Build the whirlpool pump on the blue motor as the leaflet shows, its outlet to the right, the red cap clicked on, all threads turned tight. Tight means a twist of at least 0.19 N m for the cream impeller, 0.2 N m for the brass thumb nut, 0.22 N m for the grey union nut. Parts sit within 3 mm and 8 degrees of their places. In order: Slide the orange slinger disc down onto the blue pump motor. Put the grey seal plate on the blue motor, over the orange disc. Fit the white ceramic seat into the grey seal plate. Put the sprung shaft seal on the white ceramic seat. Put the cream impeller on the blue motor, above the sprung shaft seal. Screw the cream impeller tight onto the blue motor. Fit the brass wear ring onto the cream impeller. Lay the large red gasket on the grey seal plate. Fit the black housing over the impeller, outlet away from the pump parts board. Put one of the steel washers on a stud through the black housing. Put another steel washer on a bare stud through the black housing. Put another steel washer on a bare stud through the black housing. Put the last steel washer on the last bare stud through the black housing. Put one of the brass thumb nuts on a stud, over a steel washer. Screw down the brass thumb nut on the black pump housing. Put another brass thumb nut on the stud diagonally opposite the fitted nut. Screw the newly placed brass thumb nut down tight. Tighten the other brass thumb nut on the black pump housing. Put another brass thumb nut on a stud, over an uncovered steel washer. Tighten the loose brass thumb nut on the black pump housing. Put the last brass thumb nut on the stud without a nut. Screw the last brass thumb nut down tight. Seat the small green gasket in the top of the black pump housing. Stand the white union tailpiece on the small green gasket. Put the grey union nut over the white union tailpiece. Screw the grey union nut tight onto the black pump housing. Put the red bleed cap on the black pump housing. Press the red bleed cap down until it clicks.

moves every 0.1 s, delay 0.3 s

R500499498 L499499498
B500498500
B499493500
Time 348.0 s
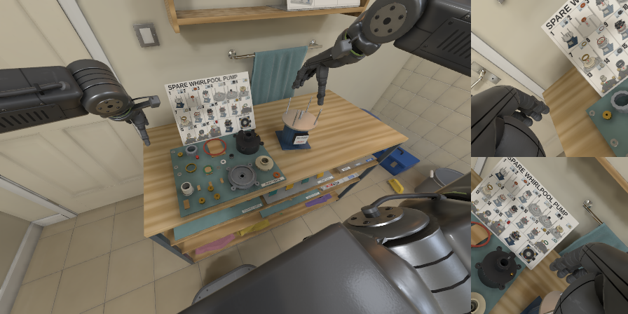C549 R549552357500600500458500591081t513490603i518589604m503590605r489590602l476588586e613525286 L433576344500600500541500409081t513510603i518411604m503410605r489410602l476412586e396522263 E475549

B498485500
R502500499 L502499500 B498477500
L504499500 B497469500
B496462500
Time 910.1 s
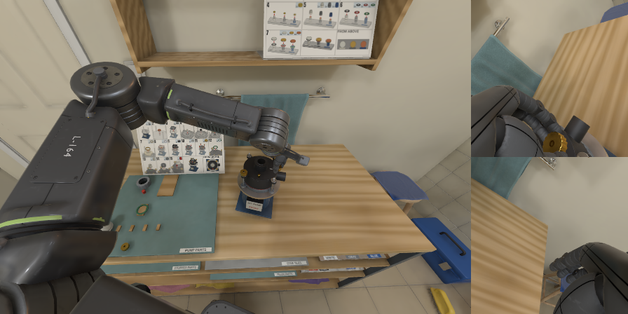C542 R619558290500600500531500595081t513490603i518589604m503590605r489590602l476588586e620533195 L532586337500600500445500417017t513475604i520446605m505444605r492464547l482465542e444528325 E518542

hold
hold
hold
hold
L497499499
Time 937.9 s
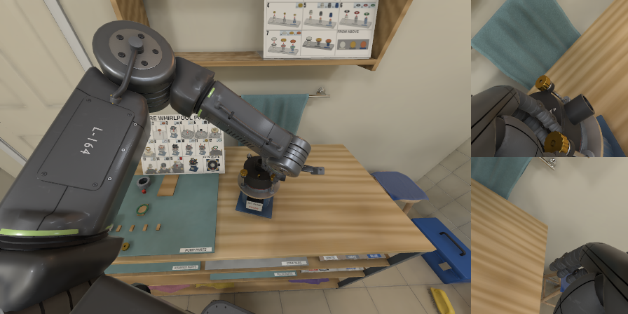C542 R619558290500600500531500595081t513490603i518589604m503590605r489590602l476588586e620533195 L531597337499600499486499401016t512475604i520447605m504448604r492467551l483467546e464515319 E518542

L499499499500566499500i499506499m500503499r500499498
L499499499500564499500t500486496i499508498m500505498
L499499500500562498500t501482494i498511497m500509497l500499499
L499499500500562497500t502475490i498515495m499512495r499499499
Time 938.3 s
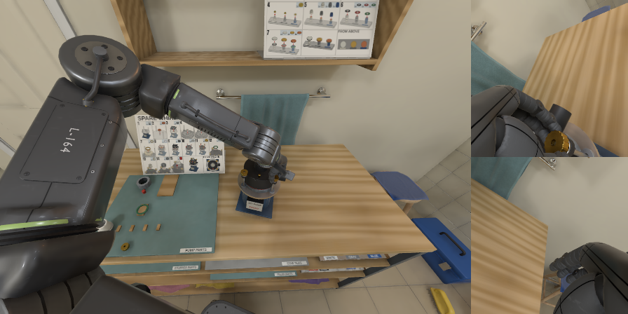C542 R619558290500600500531500595081t513490603i518589604m503590605r489590602l476588586e621533195 L531596337498600499427498432017t513476604i520445605m505447605r492467549l482467544e448519322 E518542

L499499499500564497500t503474490i498515495m499513495
L499499499499566498500l500499500
L499499499499568498500t502475490m500510496r500499499e520552513
L499499498498568498500t501478491i498513495m500509496
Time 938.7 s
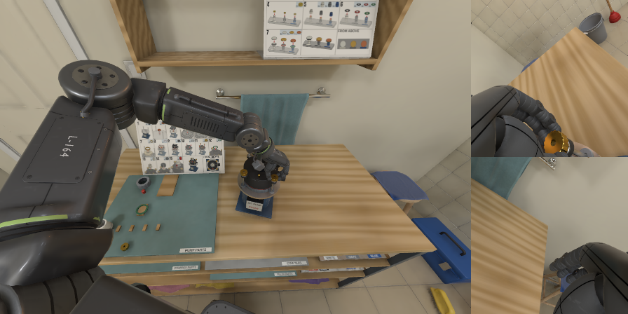C542 R619558290500600500531500595081t513490603i518589604m503590605r489590602l476588586e620533195 L531596337497600500400498491016t513475604i520446605m505447605r492465548l482466543e440527324 E518542

L498500498498569498500t501481494i498511497m500508497e547525506
L498499498498556499500t500484495i499510497m501506497r500499500e544510502
L498499498499537499500t500486496i499509498m501506498
Lt500487496i499508498m501506498
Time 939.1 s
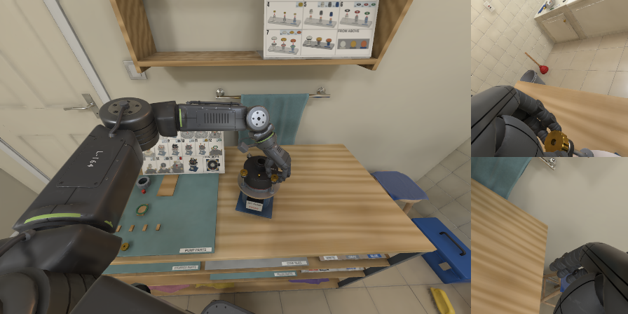C542 R619558290500600500531500595081t513490603i518589604m503590605r489590602l476588586e620533195 L531596337499600501418498557016t513475604i520445605m504447605r491464547l482465543e443544329 E518542

Lt501488496m500505498
Lt501489497i499507498
Lt502490497m500504498
Lt502488497m500505498
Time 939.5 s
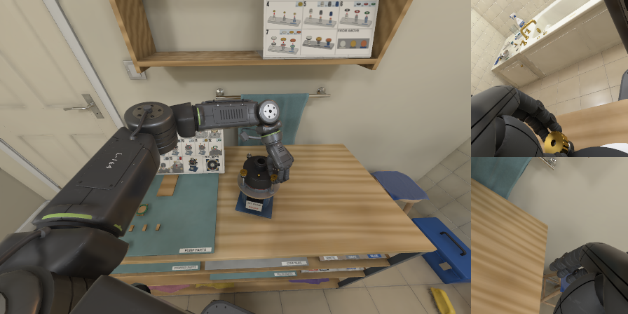C542 R619558290500600500531500595081t513490603i518589604m503590605r489590602l476588586e620533195 L531596337500600500447500585017t512476604i520446606m506447605r492464547l482465543e453546329 E518542

Lt501494499i499503499m500502499
Lt499500500i499500500m500500501
Lt500501500i500499500m500499500
Lt500501500i500498500m500498500
Lt500502500i500497500m500498500
Lt500502500i500497500m500497500
hold
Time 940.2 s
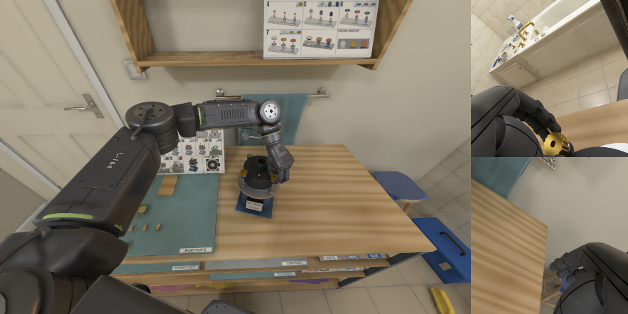C542 R619557290500600500531500595081t513490603i518589604m503590605r489590602l476588586e620533195 L531596337500600500448500585021t511478605i520445606m505445606r492464547l482465543e454546330 E518542

hold
Lt501500500r500500503l500500502
Lr500502505l500502504
L499500499500492500500r500501503l500501503
L499500500500478500500t501500500r500502504l501502504
L499500500500462500500r500501504l501501503e469488498
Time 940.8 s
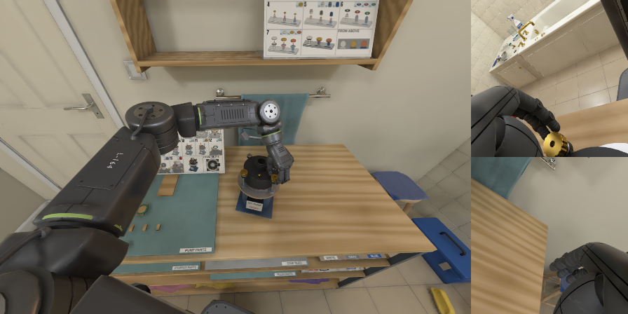C542 R619557290500600500531500595081t513490603i518589604m503590605r489590602l476588586e620533195 L531596337500600500448500585026t511480605i520442606m505442606r492464549l482465544e454546330 E518542

L498499500500448500500
L498499499500439499500
L499498498500434499500r500500501l500500501e470456488
L499498498500435498500
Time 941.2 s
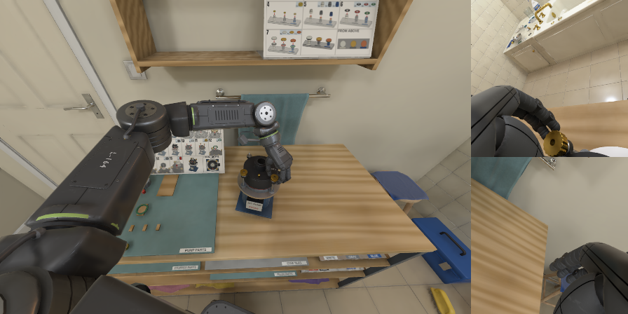C542 R619558290500600500531500595081t513490603i518589604m503590605r489590602l476588586e620533195 L531597337499600501429499571025t512480605i520442606m505442606r492466554l482467549e450546329 E518542

L500498498500439498500e507426476
L500498498500447497500
L499498498500463498500
L497498499
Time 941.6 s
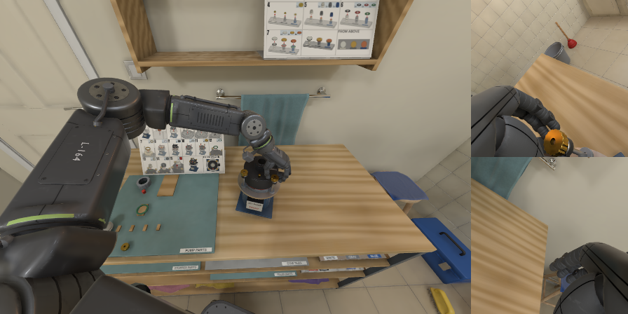C542 R619558290500600500531500595081t513490603i518589604m503590605r489590602l476588586e621533195 L532597337498600501401498511026t512480605i520441606m505442606r492466555l482467550e440534327 E518542

L497498499500491499500
hold
hold
hold
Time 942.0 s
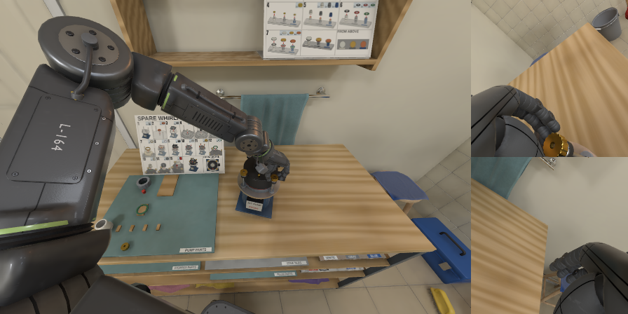C542 R619558290500600500531500595081t513490603i518589604m503590605r489590602l476588586e620533195 L532597337500600500404500472026t512480605i520441606m505442606r492466555l482467550e446514319 E518542

L499500499
Lt500496500i500505500m500504500
Lt501494499i500503499m500503499
Lt502482495i499509498m500509497r500500498l500500499
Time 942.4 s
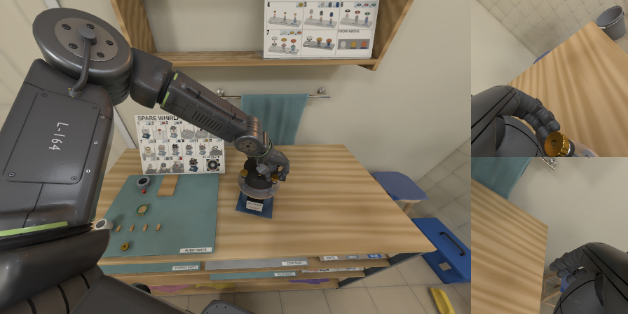C542 R619558290500600500531500595081t513490603i518589604m503590605r489590602l476588586e620533195 L532597337500600500405500470026t512480605i520441606m505442606r492466555l482467550e448512318 E518542

Lt500497499i500502499m500502499r500500501l500500501
L499499499t501483495i499510498m499508498r500500499l500500499
Lt503471487i498517494m499514494r500500498l501500498
L499499499500503500500t505464481i497520492m499517491
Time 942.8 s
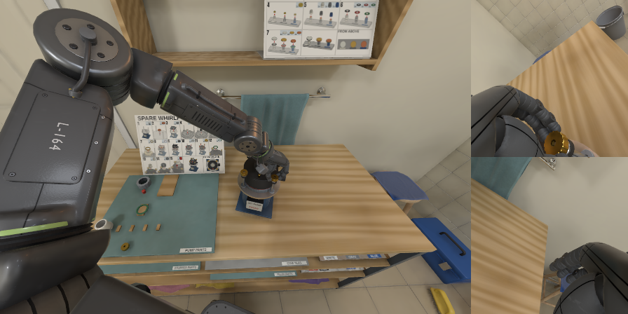C542 R619558290500600500531500595081t513490603i518589604m503590605r489590602l476588586e621533195 L532597337500600500405500470018t513476604i520445605m506446605r492466555l482467549e448512318 E518542

L499499499500513500500t505465482m500515492
L499499499500526500500t504467484i497518493m500514493r500500498l500500498
L499499499500542500500t504470486i497516494m499512495r500500498
L498499499500556500500t504474489i498513496m498510496r500500498l500500498e485575526
L498499499499565500500t503479493i498510497m499507497r500500498l500499498
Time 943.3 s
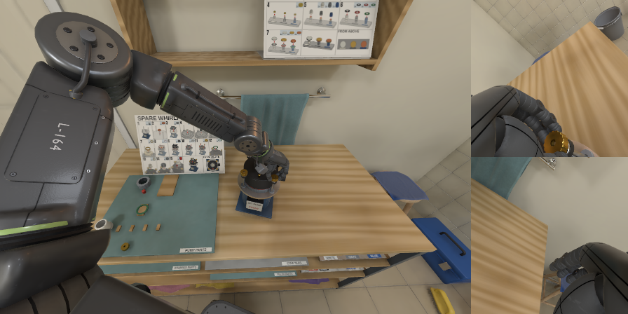C542 R619558290500600500531500595081t513490603i518589604m503590605r489590602l476588586e620533195 L532597337500600500404500473015t513475604i520446605m505448604r492466553l483467548e446514319 E518542

L498499499499570499500t502484495i499509497m500505498r500500498
L498499499498571499500t501488497i499508498m500503499r500500498l500499498e539544511
L498499499498567498500t500491497i499506498m500503499r500499498
L498499498498549498500t500492498
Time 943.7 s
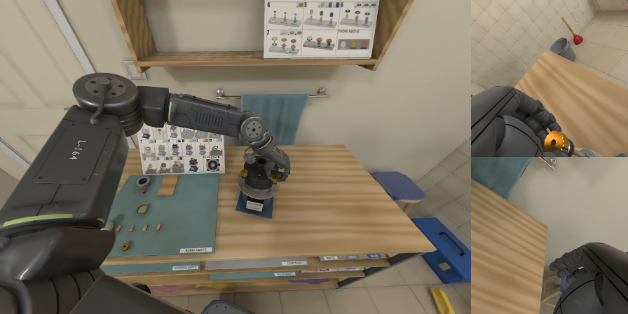C542 R619558290500600500531500595081t513490603i518589604m503590605r489590602l476588586e621533195 L532597337498600502402498522016t513475604i520445606m505448604r492466551l482467545e441535327 E518542

Lt500490497i499509497m500505498l500499499
Lt501484495i498512497m500508497r500499499
Lt502479492i498513496m500510496
L498499499t502477491i498514496
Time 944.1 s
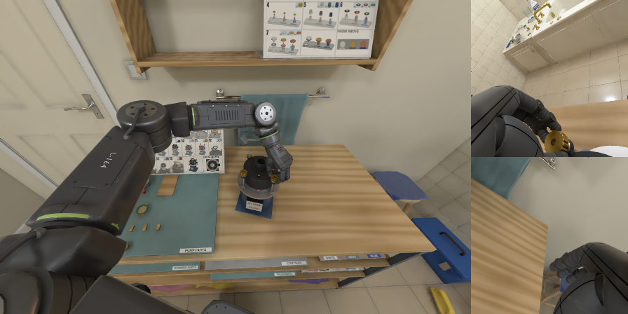C542 R619558290500600500531500595081t513490603i518589604m503590605r489590602l476588586e620533195 L531597337500600501439499580017t513475604i520444606m505446605r492466548l482466544e451546330 E518542

Lr499499499
Lt502484495i498509497m500507497
Lt501496499i499502499m500502499r500499500
Lt500501500i499499500m500499500r501501500
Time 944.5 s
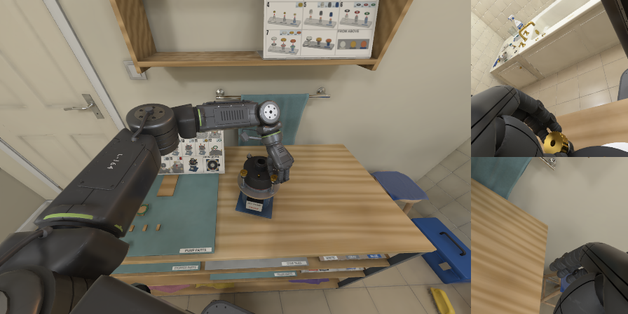C542 R619558290500600500531500595081t513490603i518589604m503590605r489590602l476588586e620533195 L531597337501600500448500585016t512475604i520446605m505447605r492465547l482465543e454547330 E518542

Lt500502500i500499500m500499500
Lt500502500i500498500m500498500r500501500
Lt500502500i500498500m500498500
Lt500502500i500498500m500498500
Lt500501500m500498500
L499500499500497500500
L499500499500485500500e490494500
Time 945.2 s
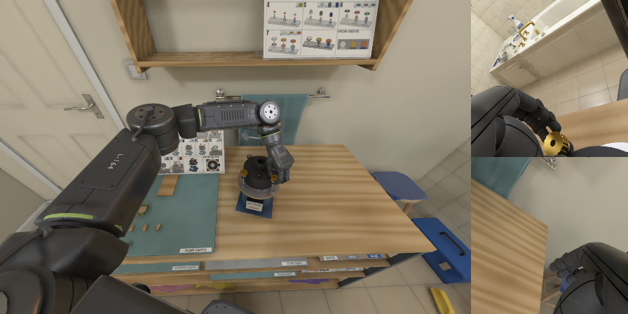C542 R619558290500600500531500595081t513490603i518589604m503590605r489590602l476588586e620533195 L531597337500600500448500585023t512478604i520443606m505444605r492465547l482465543e454547330 E518542

L499500499500471500500r500500502l500501503
L498499499501454500500r500501505
L498499500501443500500t501500500r500501504l500501505e461474494
L498499499500435499500
L499498499500434499500m501499500r500500502e478447485
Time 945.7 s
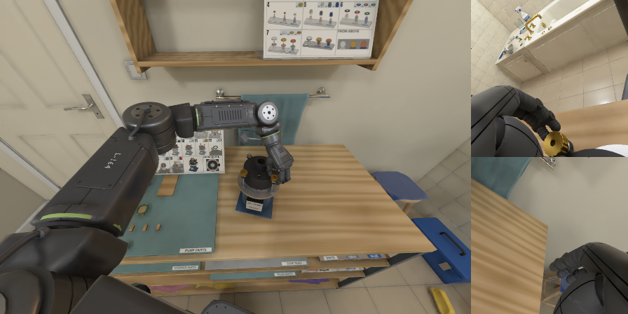C542 R619558290500600500531500595081t513490603i518589604m503590605r489590602l476588586e620533195 L532597337500600500438500579025t512479604i520442606m505442605r492465547l482465543e451546330 E518542

L500498498500437498500l500500501
L500498498500441498500r500500502l500500501e520419471
L499498498500453497500r500500502
L498497499500470498500r500500503l501501502
